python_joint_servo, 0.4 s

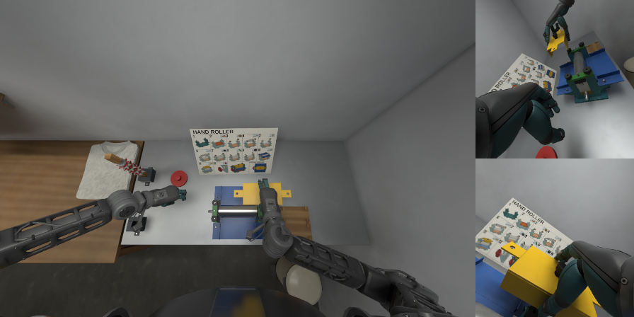R joints -7 42 -61 134 -39 -75 74, 318 -102 1037, 30 0 -95, 95 0 30, 90, tips 15 -4 124, 24 102 125, 6 100 125, -10 43 56. L joints 58 85 -108 125 72 -17 -25, 300 268 996, 0 -1 -100, -47 88 -1, 31, tips 16 -24 124, 24 -70 125, 6 -70 125, -10 -40 66. Torso joints 584. Base. Head 0 69. Camera 216 0 1722, 36 0 -93, 0 -100 0
right.servo_j([-0.116, 0.725, -1.057, 2.344, -0.678, -1.311, 1.296])
right.gripper.move(0.090)
right.move_thumb(0.015, -0.004, 0.124)
right.move_index(0.024, 0.102, 0.125)
right.move_middle(0.006, 0.100, 0.125)
right.move_ring(-0.010, 0.043, 0.056)
left.servo_j([1.005, 1.481, -1.888, 2.179, 1.249, -0.288, -0.432])
left.gripper.move(0.031)
left.move_thumb(0.016, -0.024, 0.124)
left.move_index(0.024, -0.070, 0.125)
left.move_middle(0.006, -0.070, 0.125)
left.move_ring(-0.010, -0.040, 0.066)
torso.move(0.584)
base.move(0.000, 0.000, 0.000)
head.move(0.001, 1.201)

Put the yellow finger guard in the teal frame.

right.servo_j([-0.150, 0.453, -1.250, 2.132, -0.925, -1.392, 1.337])
right.gripper.move(0.075)
right.move_thumb(0.015, 0.018, 0.126)
right.move_index(0.023, 0.093, 0.128)
right.move_middle(0.006, 0.088, 0.125)
right.move_ring(-0.010, 0.042, 0.057)
left.servo_j([1.006, 1.481, -1.887, 2.180, 1.248, -0.289, -0.430])
left.move_thumb(0.015, -0.024, 0.124)
left.move_index(0.024, -0.071, 0.126)
left.move_middle(0.006, -0.070, 0.126)
left.move_ring(-0.010, -0.041, 0.065)
